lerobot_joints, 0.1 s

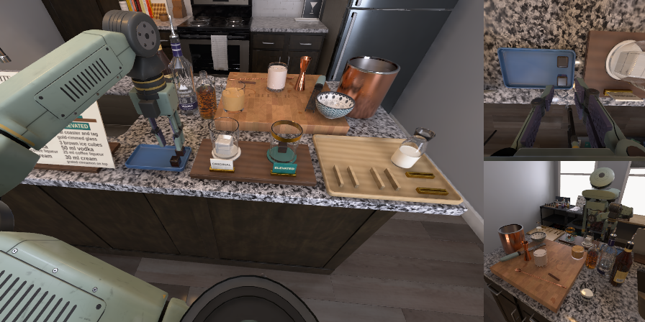R joints -84 109 71 99 67 104 -23, 629 236 97, 1 -1 -100, 3 -100 2, 36. Torso joints 609. Base. Head 5 45. Camera 237 7 427, 71 6 -71, 9 -100 0
{"j1.pos": -84.2, "j2.pos": 108.7, "j3.pos": 71.2, "j4.pos": 99.2, "j5.pos": 67.2, "j6.pos": 103.7, "j7.pos": -22.9, "grip.pos": 30, "t1.pos": 608.9, "forward.pos": 0.0, "left.pos": 0.0, "turn_left.pos": 0.0, "pan.pos": 5.0, "tilt.pos": 44.9}

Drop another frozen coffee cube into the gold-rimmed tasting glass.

{"j1.pos": -84.6, "j2.pos": 108.4, "j3.pos": 73.0, "j4.pos": 100.3, "j5.pos": 68.4, "j6.pos": 102.5, "j7.pos": -23.0, "grip.pos": 30, "t1.pos": 608.7, "forward.pos": 0.0, "left.pos": -0.2, "turn_left.pos": 0.0, "pan.pos": 5.1, "tilt.pos": 44.9}
